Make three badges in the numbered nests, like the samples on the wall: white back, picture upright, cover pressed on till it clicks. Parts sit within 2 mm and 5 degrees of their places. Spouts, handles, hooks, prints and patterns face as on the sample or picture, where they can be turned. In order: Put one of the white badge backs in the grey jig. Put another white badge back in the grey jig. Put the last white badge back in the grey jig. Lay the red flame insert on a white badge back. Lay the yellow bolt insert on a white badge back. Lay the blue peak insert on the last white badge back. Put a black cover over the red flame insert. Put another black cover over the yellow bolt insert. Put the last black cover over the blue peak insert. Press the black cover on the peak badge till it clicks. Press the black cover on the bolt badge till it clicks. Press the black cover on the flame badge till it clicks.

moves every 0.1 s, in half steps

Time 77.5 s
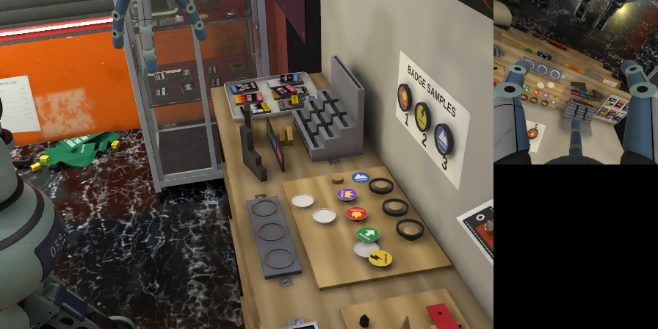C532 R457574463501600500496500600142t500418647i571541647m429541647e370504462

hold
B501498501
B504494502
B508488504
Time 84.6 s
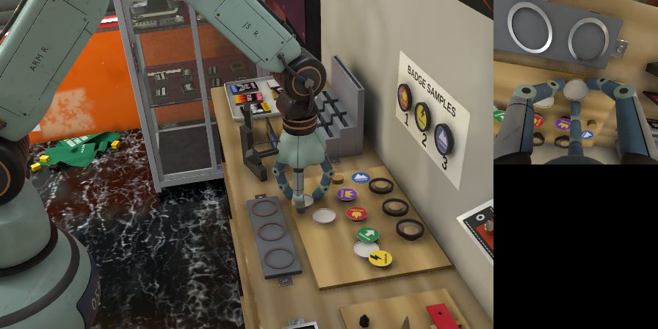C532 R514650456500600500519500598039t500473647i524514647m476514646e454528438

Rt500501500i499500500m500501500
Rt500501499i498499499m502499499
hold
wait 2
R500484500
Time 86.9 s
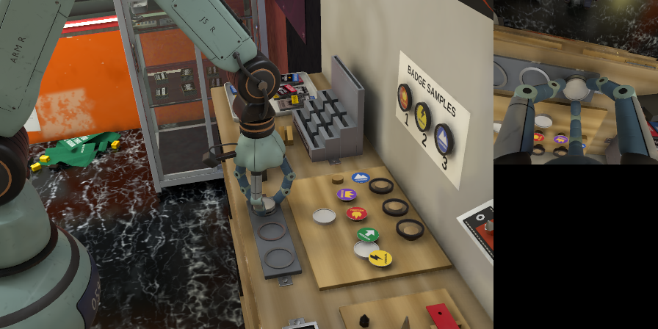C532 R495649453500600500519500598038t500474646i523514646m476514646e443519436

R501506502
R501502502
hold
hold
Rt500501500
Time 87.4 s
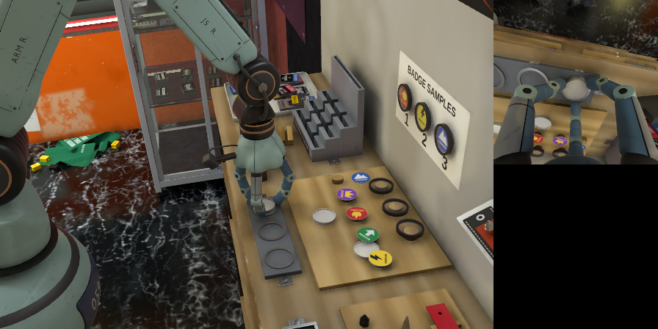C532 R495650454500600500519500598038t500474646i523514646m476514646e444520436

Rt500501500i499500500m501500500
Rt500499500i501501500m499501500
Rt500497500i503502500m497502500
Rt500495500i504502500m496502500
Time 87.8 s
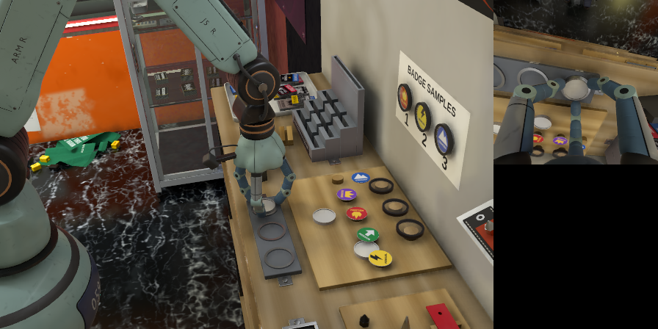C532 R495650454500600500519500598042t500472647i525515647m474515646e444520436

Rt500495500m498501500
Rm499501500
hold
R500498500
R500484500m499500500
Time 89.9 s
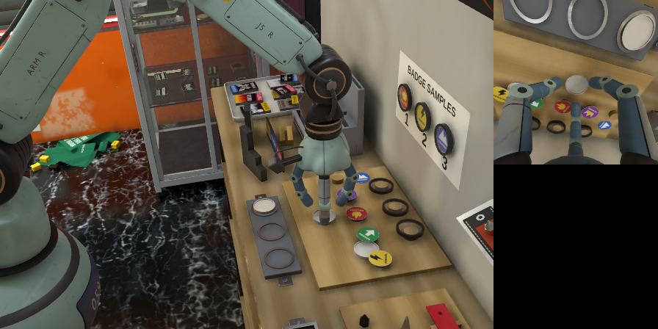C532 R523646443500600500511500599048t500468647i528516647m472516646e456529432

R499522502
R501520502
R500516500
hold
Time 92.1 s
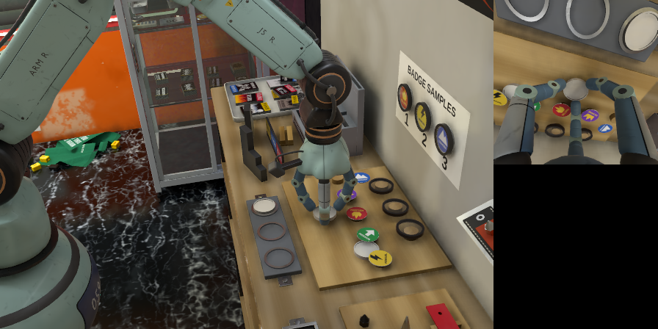C532 R522647443500600500511500599037t500474647i523513647m476514646e456529433

R466452489
R441468482
R418490476
R415504475
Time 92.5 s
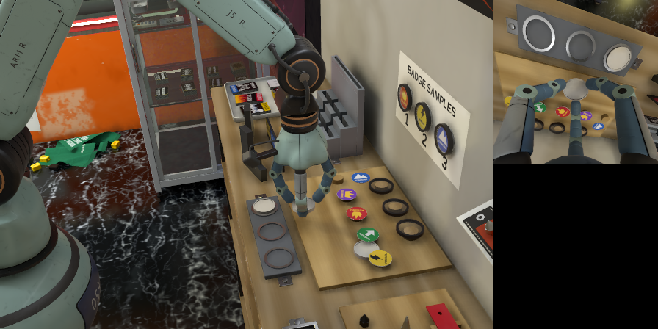C532 R511641440501600500511500599037t500474647i523513647m476514646e446521430

R424508476
R449514484
R472518491
R491514497
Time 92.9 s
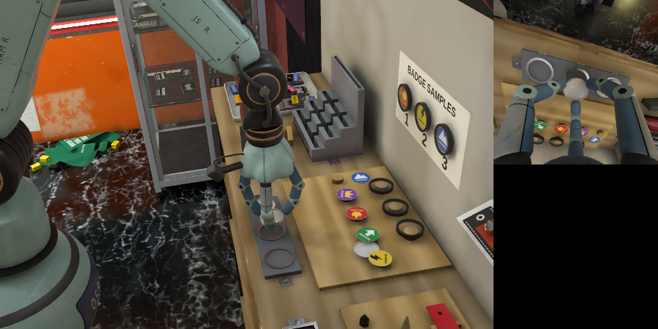C532 R499643436501600500511500599037t500474647i523513647m476514646e440517429

hold
hold
hold
R499512502
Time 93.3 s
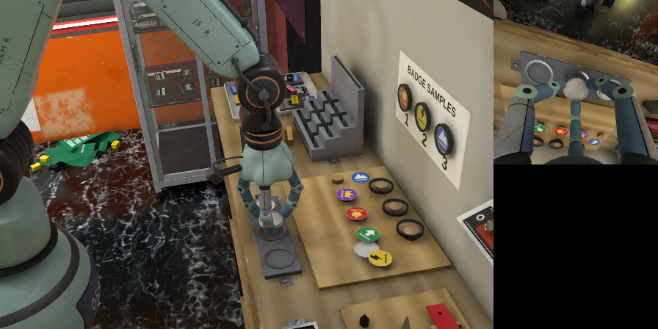C532 R498644436500600500511500599037t500474647i523513647m476514646e441517429

R499522502
R501526502
R500522500
R500514500
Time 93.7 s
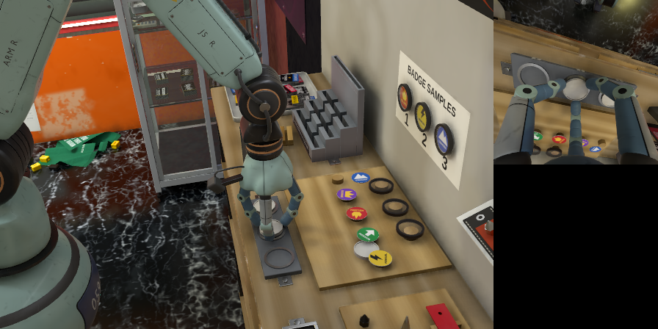C532 R498650436500600500511500599037t500474647i523513647m476514646e444519429

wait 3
Rt500501500i499500500m501500500
Rt500501500i499500500m501500500
Rt500498500i502501500m498501500
Rt500495500i504502500m496502500
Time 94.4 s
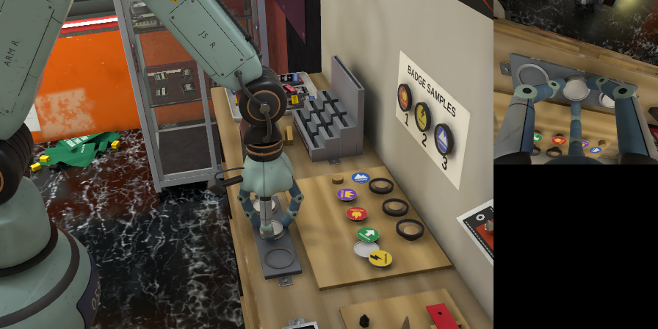C532 R498650436500600500511500599040t500473647i524514647m475514646e444519429

Rt500495500i504502500m496502500
Rt500496500m498501500
hold
hold
R500492500
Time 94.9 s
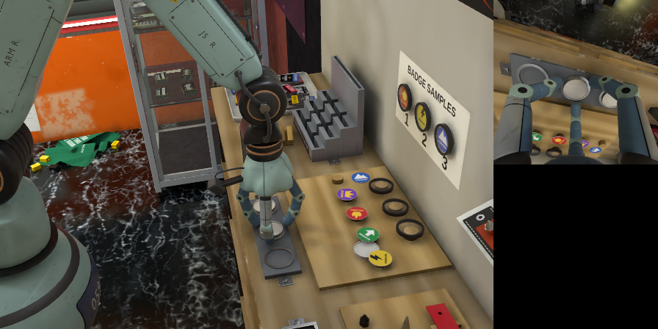C532 R498650436500600500511500599048t500468647i528516647m472516646e444519429

R500476500
R513464494500502500500
R535458483500504500500
R561468474500508500500
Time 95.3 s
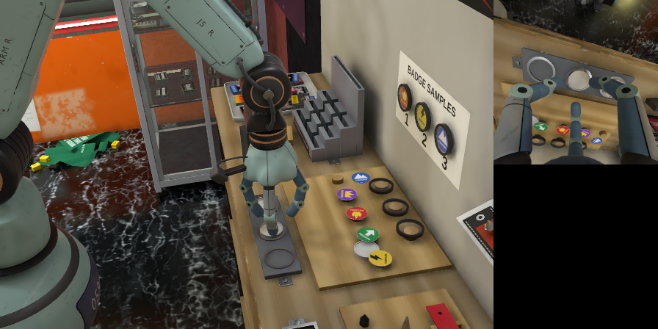C532 R501643435500600500512500599048t500468647i528516647m472516646e442518428

R583484465500514500500
R593500460500518500500
R596504457500520500500
R594504458500520500500
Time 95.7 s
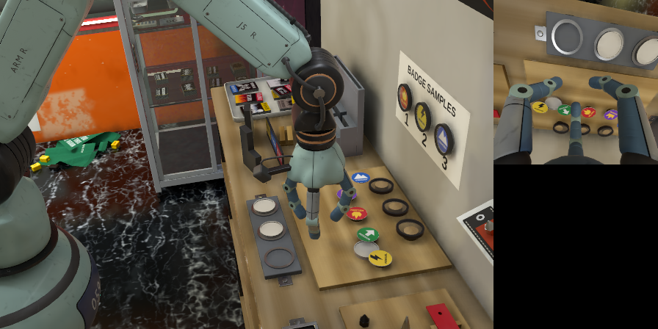C532 R521641426500600501524500597048t500468647i528516647m472516646e453525425

R587506462499518498500
R568512469499514498500
R542518481499510498500
R521518492499506498500
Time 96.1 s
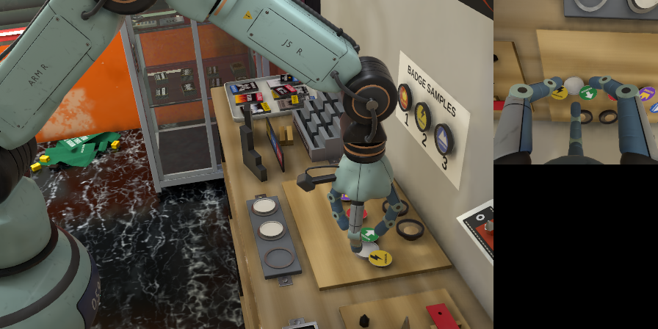C532 R535643420500600501535500594048t500468647i528516647m472516646e462534422

hold
hold
hold
hold
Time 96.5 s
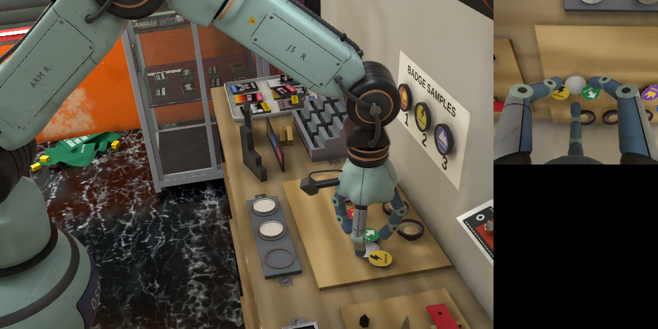C532 R536645420500600500536500593048t500468647i528516647m472516646e463535422

R500506500t500496500i504502500m496502500
R500510500
R500514500
R500514500
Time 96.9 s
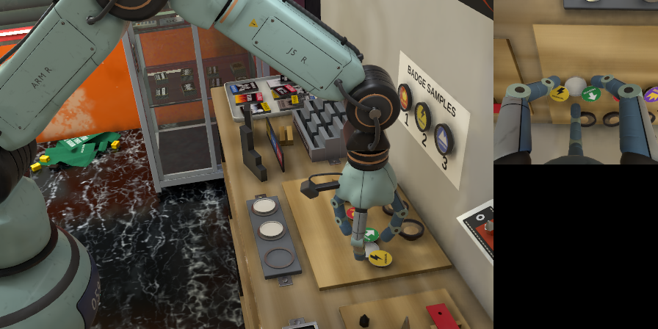C532 R536646420500600500536500593055t500464647i531518647m469518646e464536422

R500514500
R500514500
R500514500
R500512500
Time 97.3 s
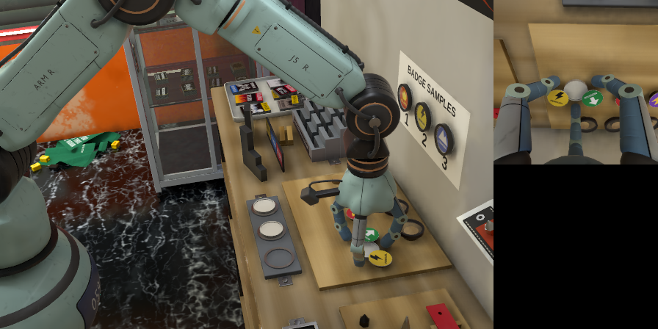C532 R536650420500600500536500593056t500464647i531518647m469518646e465537422

R500508500
hold
hold
R500500500t500506500i495498500m504498500
hold
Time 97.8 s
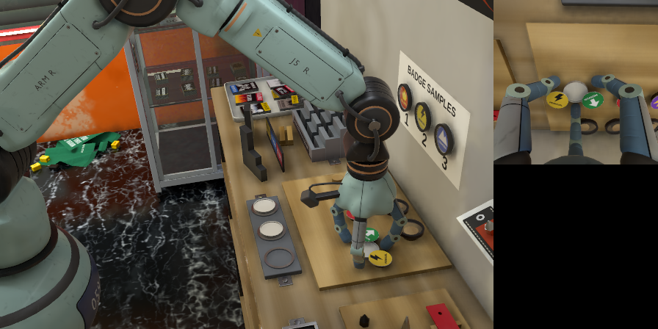C532 R536650420500600501536499593054t500465647i531518647m469518646e465538422

Rt500506500i495497500m504498500
Rt500506500i495497500m504498500
Rt500506500i495497500m504498500
Rt500506500i495497500m504498500
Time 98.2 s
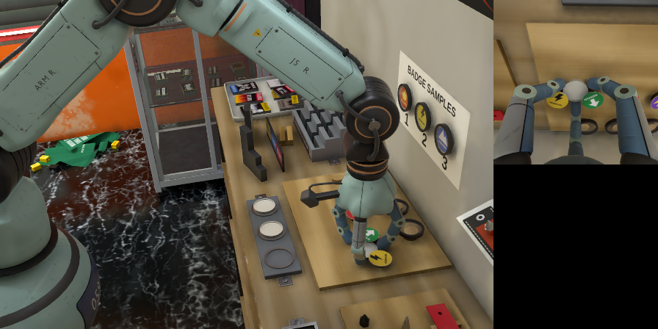C532 R536650420500600500536500593040t500474647i524514647m474515646e465538422

Rt500506500i495497500m504498500
Rt500502499i498499499m501499499
Ri497498499m502498499
hold
Ri498499499
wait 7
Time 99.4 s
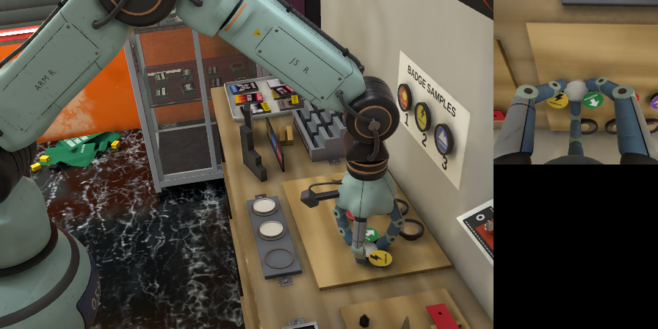C532 R536650420500600500536500593037t500475647i523513647m475515647e465538422

R491498498
R482498495
R473498493
R469496495
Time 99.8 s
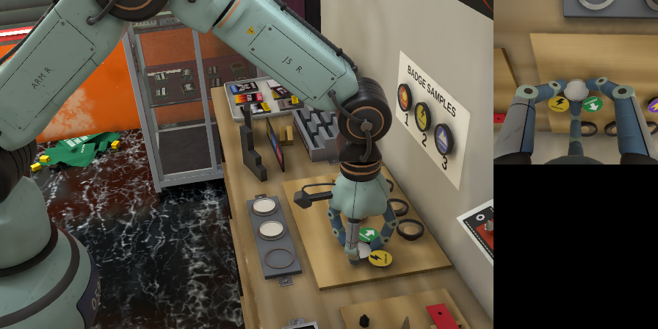C532 R533650419501600500536499593037t500475647i523513647m475514647e463535422

R465482496
R459468495
R439466497
R418474499
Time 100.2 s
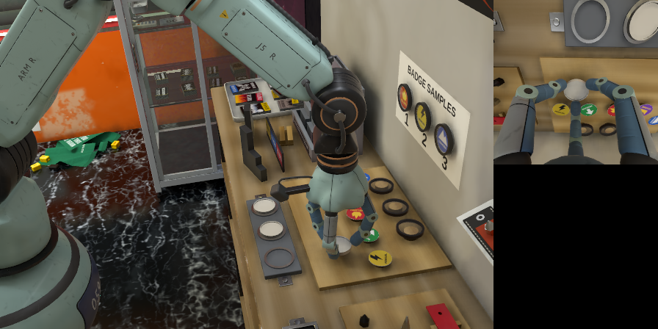C532 R523645418501600500536499593037t500475647i523513647m475514647e455527422

R405488503
R406502505
R424506504
R451504502
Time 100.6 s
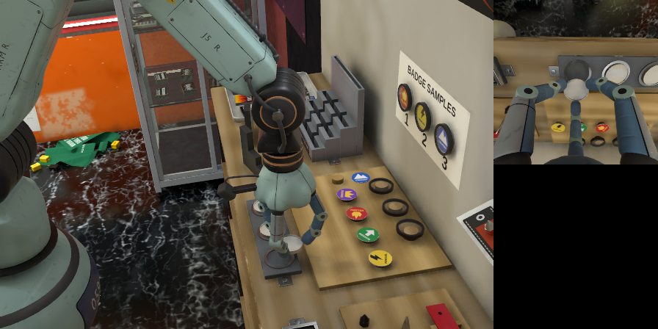C532 R504644419501600500536499593037t500475647i523513647m475514647e444519423

R473502502m503500499
hold
hold
hold
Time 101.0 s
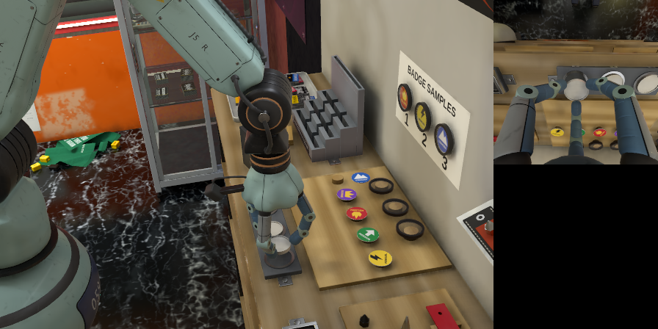C532 R501644419501600500536500593037t500475647i523513647m476515646e442517423

R500512500
R499522498
R499526498
R499524498m502498499
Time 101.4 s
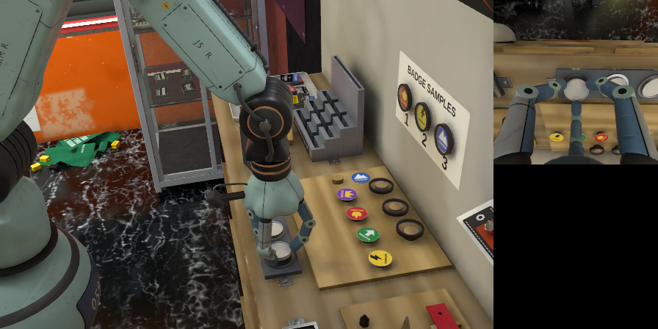C532 R501648419500600500536500593037t500475647i523513647m476515646e444519422

hold
R500504500
hold
hold
